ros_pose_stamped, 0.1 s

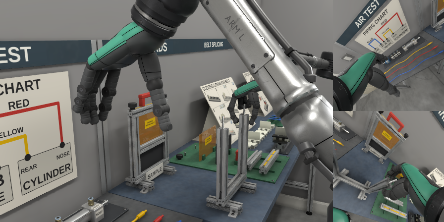R 406 -142 219, 1 1 -100, 100 -1 1, 33, tips 15 22 125, 24 70 126, 6 71 126, -10 40 61, -22 40 56. L 381 460 359, 0 0 -100, -100 0 0, 96, tips 15 12 123, 21 -106 124, 4 -106 125, -13 -107 122, -28 -104 102. Base. Camera 105 806 465, 51 -83 -21, -85 -52 -2
right_pose: {position: {x: 0.4064, y: -0.1420, z: 0.2193}, orientation: {x: 0.712, y: 0.702, z: 0.006, w: 0.001}}
right_gripper: {position: 0.0335}
right_thumb: {thumb_x: 0.0147, thumb_y: 0.0223, thumb_z: 0.1248}
right_index: {index_x: 0.0237, index_y: 0.0704, index_z: 0.1255}
right_middle: {middle_x: 0.0057, middle_y: 0.0711, middle_z: 0.1259}
right_ring: {ring_x: -0.0098, ring_y: 0.0400, ring_z: 0.0614}
right_little: {little_x: -0.0216, little_y: 0.0397, little_z: 0.0559}
left_pose: {position: {x: 0.3805, y: 0.4595, z: 0.3593}, orientation: {x: 0.707, y: -0.708, z: 0.000, w: 0.001}}
left_gripper: {position: 0.0960}
left_thumb: {thumb_x: 0.0150, thumb_y: 0.0120, thumb_z: 0.1231}
left_index: {index_x: 0.0211, index_y: -0.1057, index_z: 0.1242}
left_middle: {middle_x: 0.0040, middle_y: -0.1062, middle_z: 0.1253}
left_ring: {ring_x: -0.0126, ring_y: -0.1069, ring_z: 0.1215}
left_little: {little_x: -0.0281, little_y: -0.1044, little_z: 0.1022}
base: {forward: 0.0000, left: 0.0000, turn_left: 0.000}

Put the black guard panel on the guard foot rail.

right_pose: {position: {x: 0.4064, y: -0.1420, z: 0.2194}, orientation: {x: 0.712, y: 0.703, z: 0.006, w: 0.001}}
right_gripper: {position: 0.0328}
right_thumb: {thumb_x: 0.0148, thumb_y: 0.0224, thumb_z: 0.1248}
right_index: {index_x: 0.0237, index_y: 0.0708, index_z: 0.1255}
right_middle: {middle_x: 0.0056, middle_y: 0.0712, middle_z: 0.1259}
right_ring: {ring_x: -0.0104, ring_y: 0.0408, ring_z: 0.0636}
right_little: {little_x: -0.0216, little_y: 0.0397, little_z: 0.0579}
left_pose: {position: {x: 0.3805, y: 0.4596, z: 0.3593}, orientation: {x: 0.707, y: -0.708, z: 0.000, w: 0.001}}
base: {forward: 0.0000, left: 0.0001, turn_left: 0.000}
